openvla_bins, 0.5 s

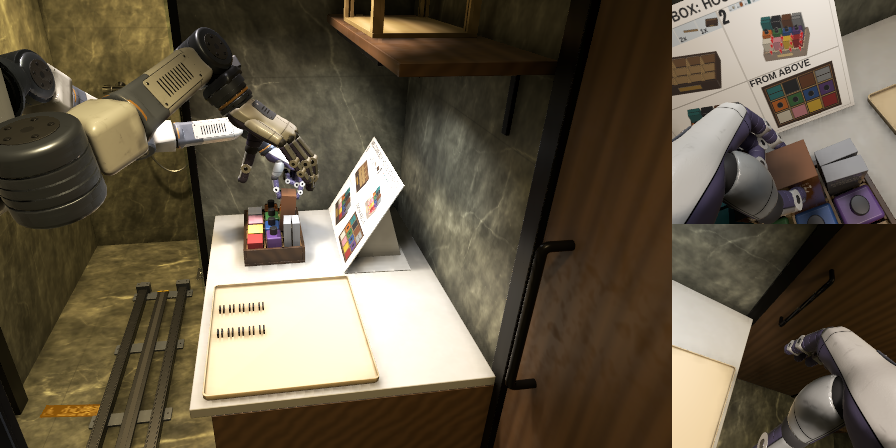R -101 -79 846, -1 88 47, 100 5 -6, 96, tips 15 -12 123, 21 106 124, 4 106 125, -13 107 122, -28 104 102. L -138 -86 1442, -2 99 13, -98 1 -19, 24, tips 15 -20 124, 15 -72 126, 6 -45 63, -11 -43 56, -22 -42 51. Base. Camera 772, 1 -88 -47

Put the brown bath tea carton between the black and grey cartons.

128 128 128 128 128 128 255 128 128 128 128 128 128 128 128 128 128 128 128 128 128 128 128 127 127 123 127 133 23 128 128 128 128 128 128 128 128 128 128 128 128 128 128 128 128 128 128
